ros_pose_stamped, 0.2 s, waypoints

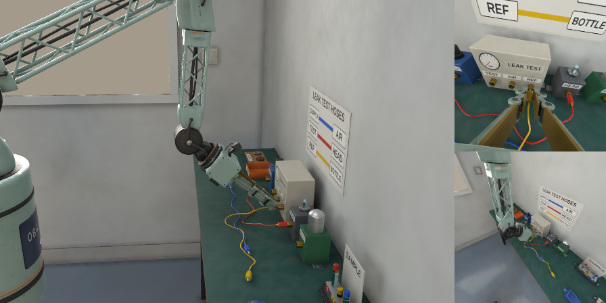R 779 310 68, 76 1 -65, 1 -100 1, 14. Base. Camera 505 -1045 708, 9 94 -32, 100 -10 1
pose: {position: {x: 0.7787, y: 0.3100, z: 0.0676}, orientation: {x: -0.908, y: -0.008, z: -0.418, w: 0.001}}
gripper: {position: 0.0140}
base: {forward: 0.0000, left: 0.0000, turn_left: 0.000}

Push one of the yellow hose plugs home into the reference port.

pose: {position: {x: 0.7869, y: 0.3104, z: 0.0676}, orientation: {x: -0.908, y: -0.008, z: -0.420, w: 0.001}}
gripper: {position: 0.0000}
